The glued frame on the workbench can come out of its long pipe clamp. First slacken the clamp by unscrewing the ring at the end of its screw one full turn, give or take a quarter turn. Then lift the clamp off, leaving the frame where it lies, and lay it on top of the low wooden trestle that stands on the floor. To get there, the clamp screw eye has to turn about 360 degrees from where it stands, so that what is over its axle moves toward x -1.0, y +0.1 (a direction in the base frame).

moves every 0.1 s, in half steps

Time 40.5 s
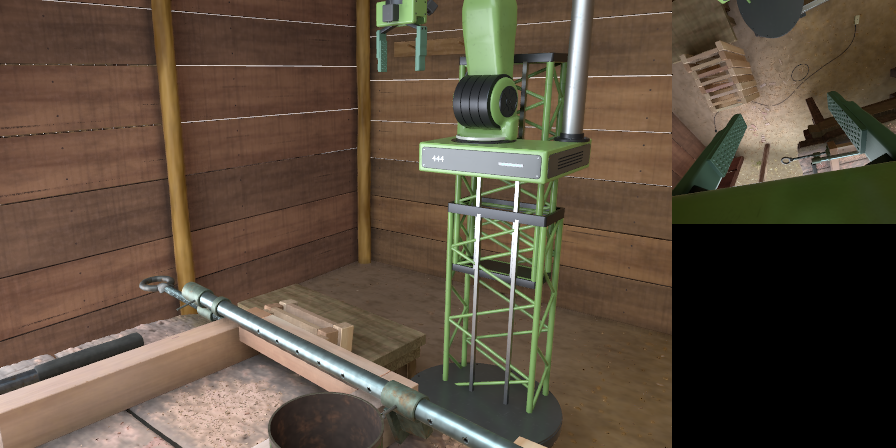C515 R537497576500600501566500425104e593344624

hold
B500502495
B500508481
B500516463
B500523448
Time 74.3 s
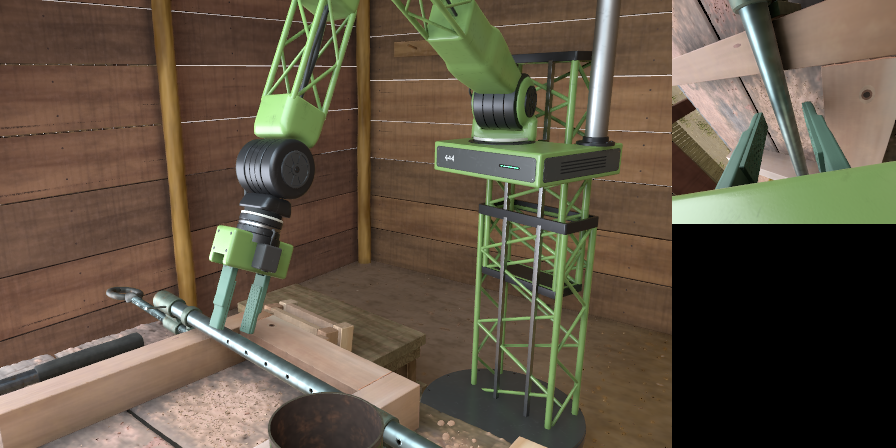C515 R461589430473590465565544562043e517436502

R501500497489498509492
R508504488479496511500
R515506478470492511500
R518510471466488512500
R516512467467488514500
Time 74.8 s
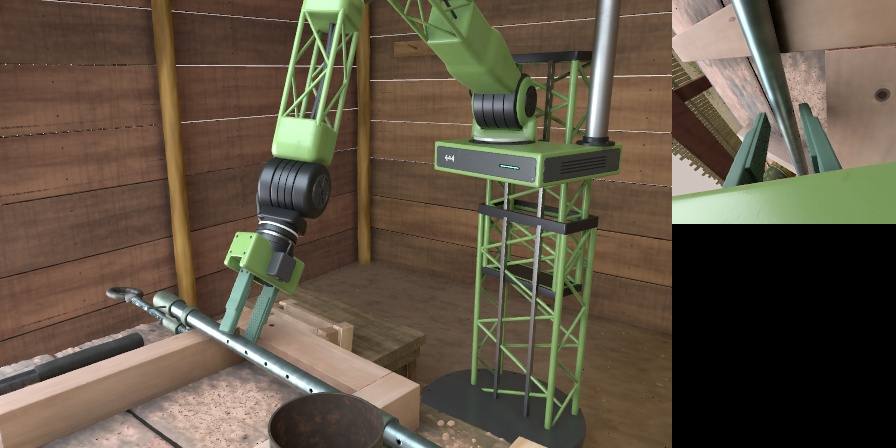C515 R464590425467576444555564554035e516438501

R513512468471490513500
R507510471474490511500
R504510479481492511500
R503506486486496508500
hold
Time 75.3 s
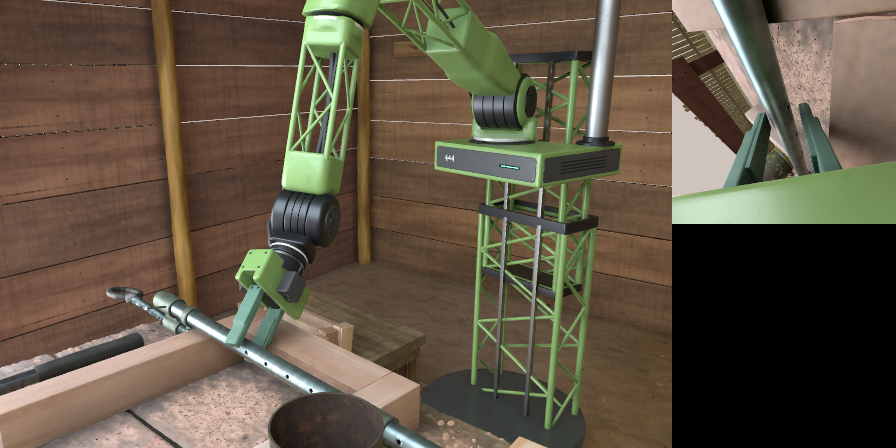C515 R466593419465561429546578544035e514446498

R499500498
hold
hold
R496506491
R492512482
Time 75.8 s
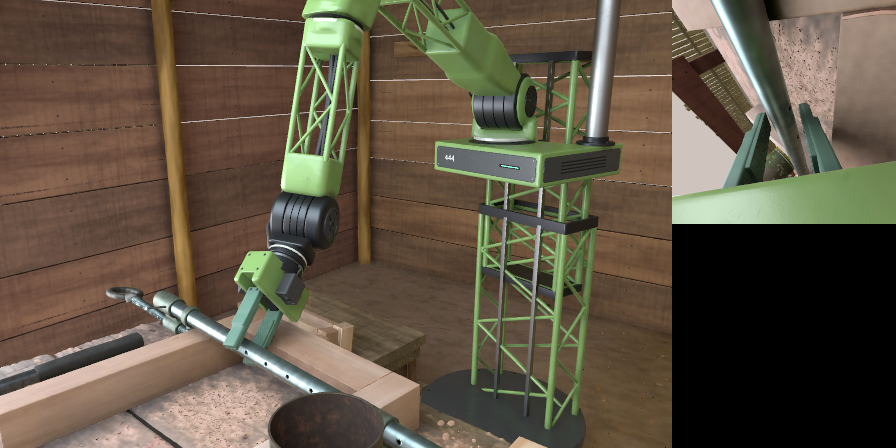C515 R465593417465561429546578544035e514447497

R492514482
R493506488
R496502495
hold
R500500500500500500464
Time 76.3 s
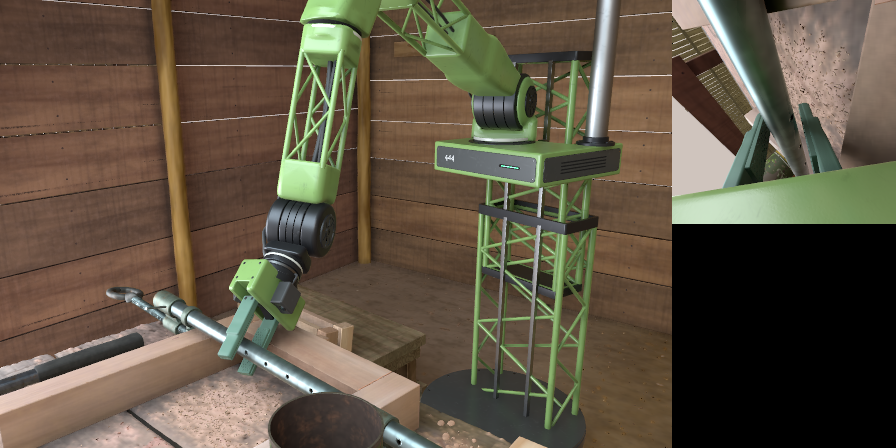C515 R464595415465561429546578544035e513450496

hold
hold
R500500500
R500498500
hold
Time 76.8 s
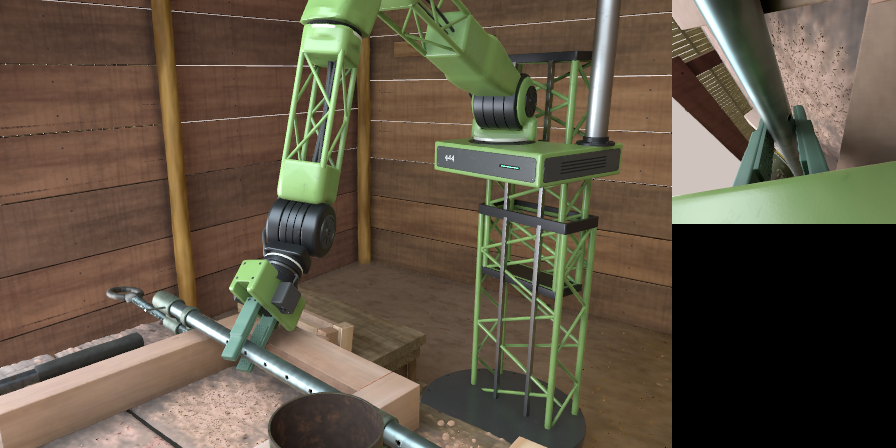C515 R464595415465561429546577544023e514450496

hold
hold
hold
hold
R500496500
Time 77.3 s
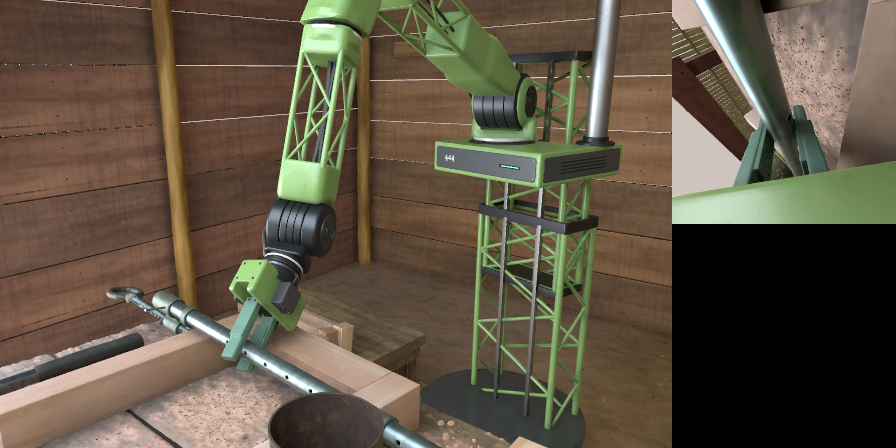C515 R464595415465561429546577544023e514450496

hold
hold
R500490500495500504500
R497484499492500508500
R497474499488500512500
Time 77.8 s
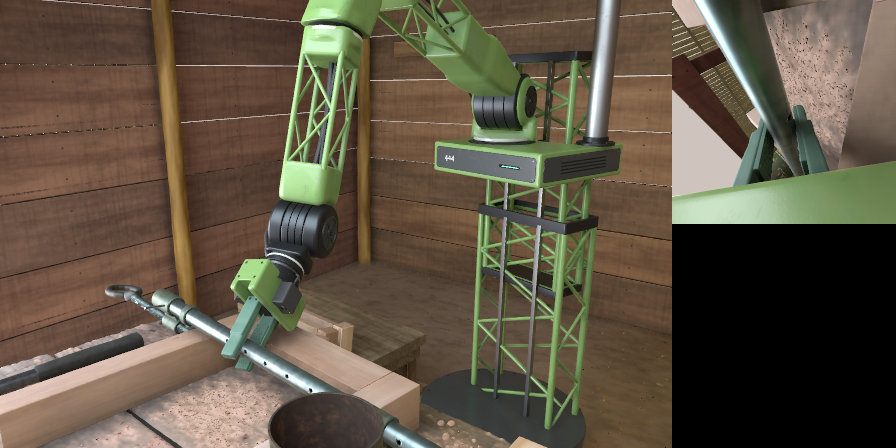C515 R463594415463557427543580541023e514450496

R497466499485500515500
R500464500487500514500
R501460502488500512500
R501468502491500508500
R499476503493500505500
